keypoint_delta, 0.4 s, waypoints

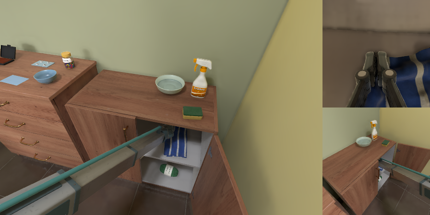R 107 892 846, 19 56 81, 98 -7 -18, 2. Base. Camera 1360, 2 65 76, 100 -3 0

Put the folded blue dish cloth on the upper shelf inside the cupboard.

R504486483511479511499467518 B500500500
